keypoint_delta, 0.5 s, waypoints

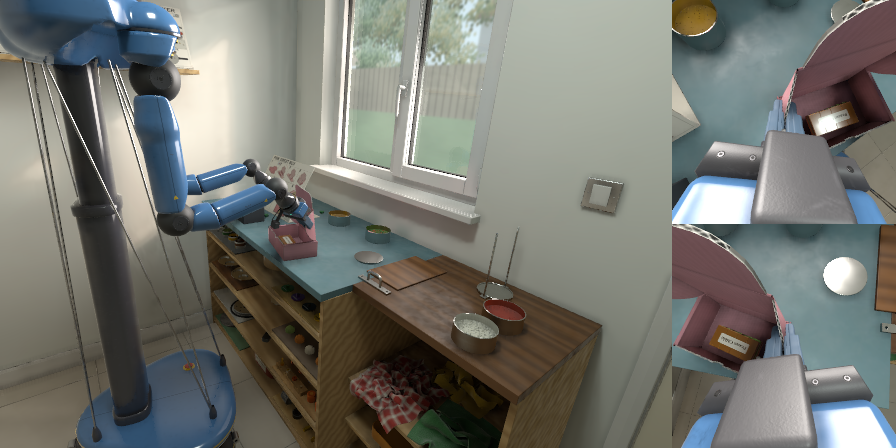R -82 453 1267, 44 72 54, 81 -6 -59, 7. L -183 455 1480, 69 72 -1, -7 5 -100, 7. Base. Camera 1416, 2 33 94, 100 -5 0

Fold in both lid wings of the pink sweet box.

R469505528543495474535496453 L502505457508493552487494558 B500500500
